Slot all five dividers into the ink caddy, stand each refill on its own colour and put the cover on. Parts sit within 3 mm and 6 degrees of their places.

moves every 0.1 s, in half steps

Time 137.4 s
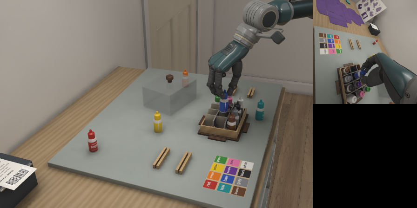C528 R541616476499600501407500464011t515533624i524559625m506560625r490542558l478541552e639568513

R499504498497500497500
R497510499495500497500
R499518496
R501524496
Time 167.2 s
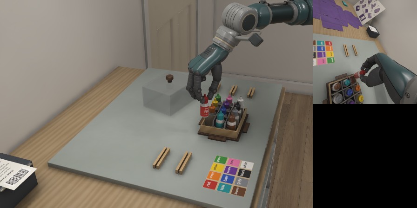C528 R528615471499600498407499464011t515534624i524560625m506560625r490542558l478541553e625573515

hold
R499500498
hold
hold
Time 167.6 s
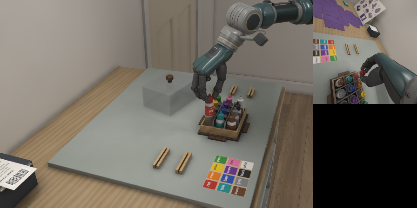C528 R529616472500600498407499464011t515534624i524560625m506560625r490542558l478541553e626572515

R500504500
R498510501
R497518499
R499522498
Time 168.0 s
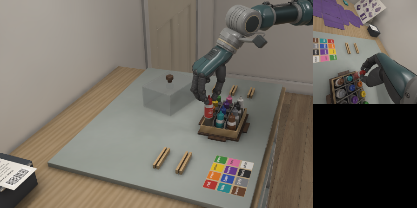C528 R529618472500600498407499464011t515534624i524560625m506560625r490542558l478541553e626573515

R501530497
R501536497
R501534497
R501528497e504498501
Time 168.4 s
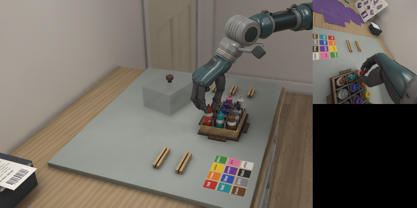C528 R529625472500600498407499464011t515534624i524560625m506560625r490542558l478541553e627575514

R501520497e504496501
R501512497
hold
hold
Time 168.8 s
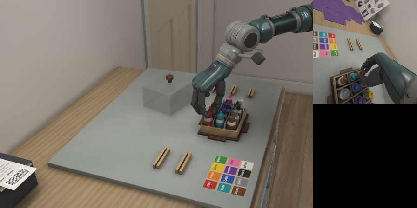C528 R529628472500600498407499464011t515534624i524560625m506560625r490542558l478541553e627575514

hold
R501498497500502500500t500503500i500498500m500499500
Rt500501500i500499500m500499500
Rt500499500i500501500m500501500
Rt500498500i500502500m500502500
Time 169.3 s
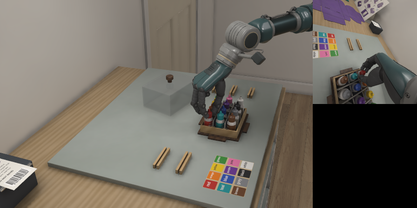C528 R529628472500600498406499465013t515532624i524561626m506561625r490542558l478541553e627575514

Rt500498500i500503500m500503500
R501496497t500497500i500503500m500503500
R501484497t500491500i500509500m500509500r500500502l500499502
R501472496t500490500i500510500m500510500r500500503l500498503
R501464496r500500504l500499502
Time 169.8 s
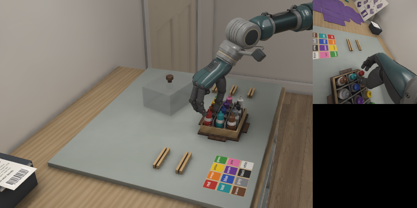C528 R529625472500600498406499465030t514525624i524569626m506569625r490542560l478540554e627574514

R498458501500502500500r499500503l500500502
R488458521500504500500t501498500l500500502
R478464543500508500500m500501500r500500502
R466470564502516499500r500500502l500500502
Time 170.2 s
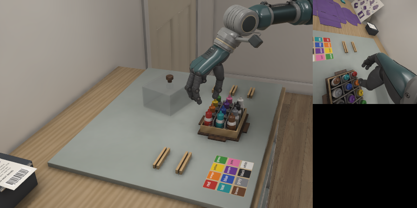C528 R527617477500600498405499468037t515521624i524573626m506573625r490542563l478540557e626572515

R458474579502522499500l501500502
R456478584502526499500r500499501
R456480586503528501500r500499501
R456478584503526501500l500499501
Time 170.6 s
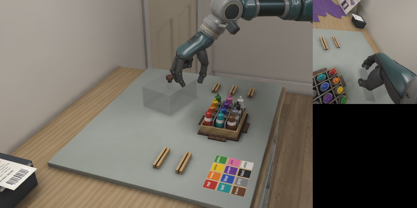C528 R518612495500600499401500486038t515520624i524573626m506573625r490541565l479540559e622572515

R456478584502526499500r500499501
R456486584502526499500e462494500
R459496581503526501500
R469518560503516501500
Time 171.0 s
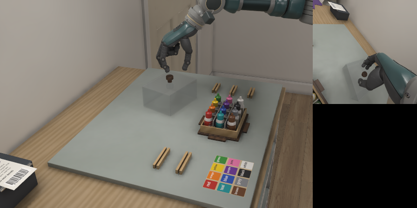C528 R508610513500600499400500504038t515520624i524573626m506573625r490540566l478539560e614571515

R482536535
R492528513
R498510501
hold
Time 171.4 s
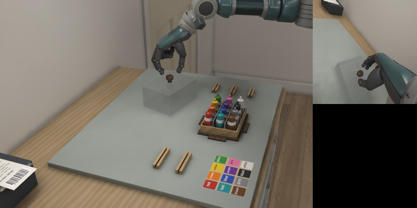C528 R505615518500600500400500507038t515520624i524573626m506573625r490540566l478539560e612573514

hold
R501498497
Rt500496501i499505501m500496498
Rt500487502i497516502m499483488
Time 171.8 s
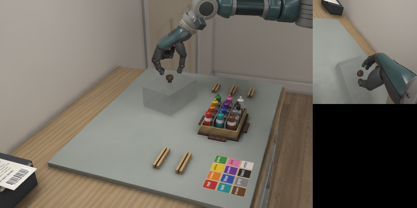C528 R506615518500600500400500507040t515518625i524576626m506571624r490540566l478539560e612573514

Rt499476501i494525500m499471468
Rt500473498i493525497m500476458
Rt500480497i494517496m501488464
Rm501498480
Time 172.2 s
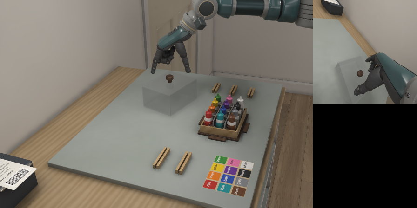C528 R506615518500600500400500507069t515490624i516604624m506544579r490540566l478539560e612573514

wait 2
Rm500500499
hold
R503494497t500505501i500489501
R506488494t500510501i500484501
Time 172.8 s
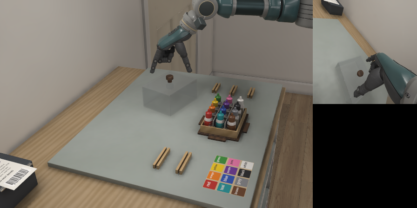C528 R506615518500600500400500507069t515489623i515603624m506544574r490540566l478539560e612573514

R515484489t500513501i500484501
R525486481t500513500i500487500
R534488474500498500500t500512500i500486500
R539494472500492500500t500513500i500487500
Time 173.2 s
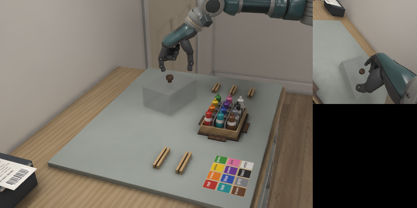C528 R510612515500600500400500506043t515505624i515582625m506544574r490540566l478539560e617572515

R543498469500486500500t500513500i500488500
R543500469500484500500t500511500i500489500
R543502469500484500500t500510500i500496500
R543504471500484500500t500509500i500496500
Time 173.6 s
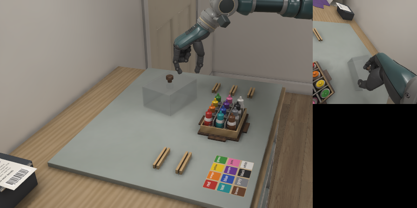C528 R519612509499600500400500496023t515519624i516569625m506544574r490540566l478539560e625571515

R545504471500482500500t500499500
R543504469500482500500t500503499i500491499m500500498r500501498l501501498
R543504469499482498500t500503500i499499500m500500501r500501500l501500500
R543506469499484498500t500504500i500499500m501500500r500500501
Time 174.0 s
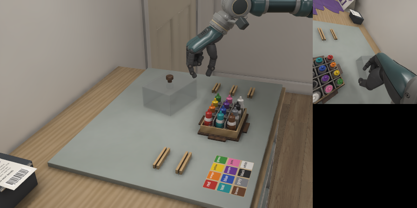C528 R528613503500600500402500483016t515523624i515564625m506543573r490541565l479539559e633570514

R543508471500484500500t501508499i501496499m500500498r500500498l500500499
R543506471500482500500t500499500i500501500m499500500r500500501l500500501
R543506469500482500500t500501500m499500501
R543508469500484500500i499504501m500500502l500500501
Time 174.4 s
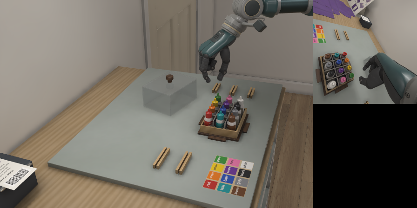C528 R537615497500600500404500470013t515526624i516565625m506543574r490541566l479539560e641568512

R541510472500486500500
R539512472
R532512477
R524512482
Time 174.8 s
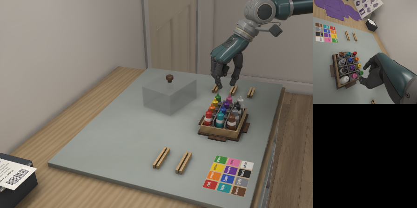C528 R545617492499600500407500465014t515527624i515567626m506543574r490541566l479539560e648566510

R515510487
hold
hold
hold
R501506497
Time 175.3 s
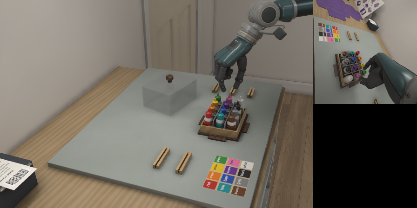C528 R547619491500600500406500465014t515527624i515567626m506543574r490541566l479539560e650565510

R504514499499498498500
R504522499
R501528497
R501526497
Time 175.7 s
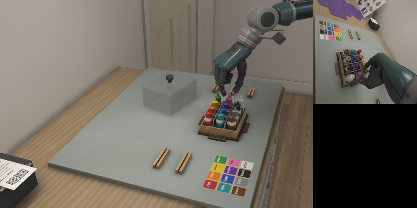C528 R548623491501600500407501464014t515527624i515567626m506543574r490541566l479539560e649566510

R501520497
R501516497
R501510496
R501504496
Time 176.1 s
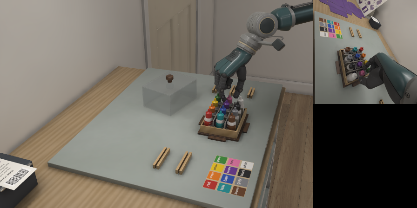C528 R548627491501600500407500464014t515527624i515567626m506543574r490541566l479539560e649566510

hold
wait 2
Rt500505500i500494500
hold
Ri500494500
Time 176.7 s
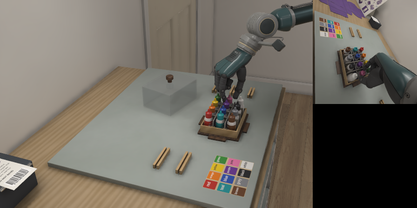C528 R548627491501600500407500464009t515530624i515563626m506543574r490541566l479539560e649566510

Rt499504500i500496500
Rt499500500
Rt500504499i501494498m500500499r500500498l500500499
Rt501506498i501492497m500500497r500500497l501500497
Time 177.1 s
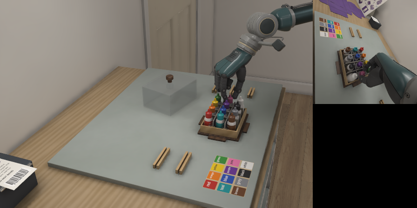C528 R548627491501600500407500464006t515531624i515560626m506543574r490541566l478539560e649566510

Rt501509498i501492498
Rm500500497r500500497
Rm500500497r500500497l501500497
Rm500500497
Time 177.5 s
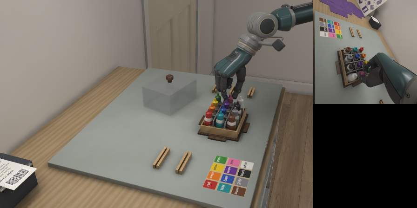C528 R548627491501600500407500464005t515532624i515560626m506544571r490541562l479539556e649566510

Rt501507498m500500497r500500497
Rt501506499m500500497r500500497l500501498
R499498498t501505499i501494498m500500497r500501498l500501499
R499496498
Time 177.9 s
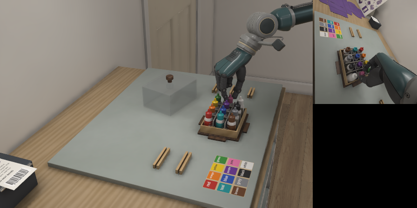C528 R548627491501600500407501464006t515531625i516559626m507544567r490541559l479540553e649566510

R499496496501500497500t501505499i501496499l500501500
R494498494504500492500m500500501r499501501l500500501
R493500492504500492500t501507498
R496504495t501505498i500495498
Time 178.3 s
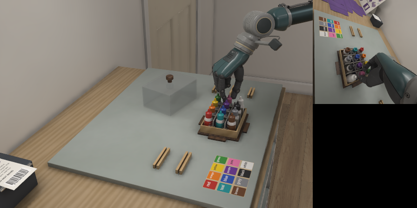C528 R547627491505600502407505464005t515532625i516560626m507544567r490542560l479540554e646567511

hold
Rt501504499m500500501
Rt501507498i501494498
Rt501508498i501493498m500500499r500500499l500501499
Rm500500498r500500498
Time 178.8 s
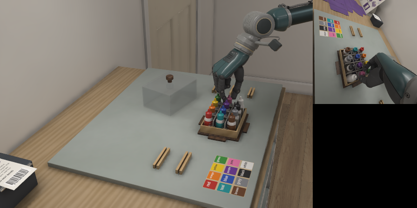C528 R547627491505600502407505464006t516531624i516559625m507544567r490542560l478541554e646568511

Rt500504499i500497499m500500499r500500499l500500499
R501500497500502500500t500499500i500499500m500500501r500500501l500499501
Ri500501500
R501500497502502499500t500498500i500502500
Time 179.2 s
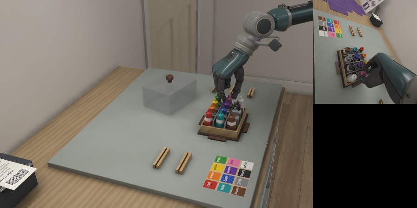C528 R547627491505600502407505465007t516530624i516561626m507544568r490542560l478540554e646568511

Rt500498500i500502500
R499498496t500497500i499503500
R499490498t500494500i499507500m500500502r500500502l501500502
R499478498t500496500m500499504l501499503
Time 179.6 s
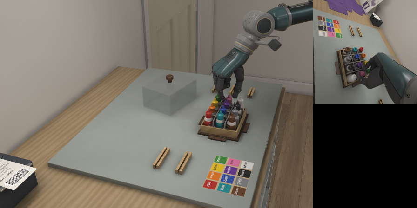C528 R547626491505600502406506465014t515526624i515566625m507544569r490541561l478540556e646568511

R501466497i500505500l501499504
R501460496m500499503r500500502
R501466496m499500502r500500502
R501482497m499500502r500500502l500500501
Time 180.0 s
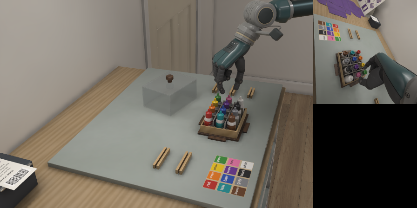C528 R547619491505600502406505465017t515524624i515569626m506543573r490541564l479539559e647567511

R501494497
Rr500499501
Rm500501501r500499501
Rt500499500i500502500
Rt499492502i501511502m500501510
Rt499479502i501522502m499514535
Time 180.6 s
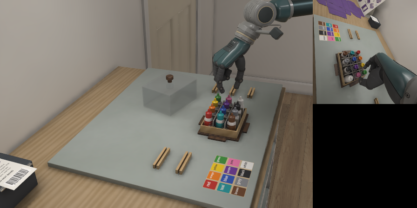C528 R547619491505600502406505465021t515522625i515573626m506543576r490541565l478539559e647567511

Rt500469499i504529499m498537547
Rt501472497i504523497m499558539r500500501
Ri507515497m501544518
Rm502526502
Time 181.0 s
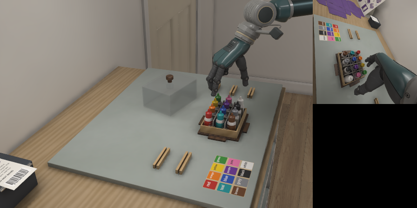C528 R547619491505600502406505465093t515490624i520603625m505594626r490540566l478539559e647567511

Rm502512499
hold
hold
R492492502t500507501i500495501m500496500
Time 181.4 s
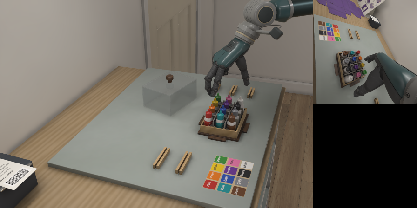C528 R547619491505600502406505465096t515488623i524605624m506606625r490540566l478539559e647567511

R482486510t500513501i500490501m500489500
R468484519500504500500t500516501i500486501m500487500
R460484526501508502500t499513500i500489500m500487500
R452486528501512502500t499513500i500489500m500488500e466504511
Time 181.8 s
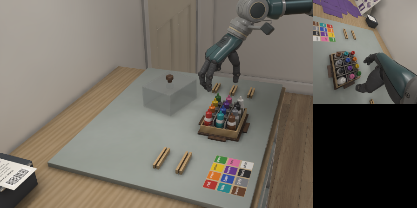C528 R541616495505600502406505468073t515504624i523591626m506593625r490540566l478539559e641568512

R451486531499516503500t500514500i500489500m500488500
R449486531499520503500t500509500i500489500m500488500
R451490531501522504500i500489500m500488500
R451490531501520504500t500503500i500495500m500495500
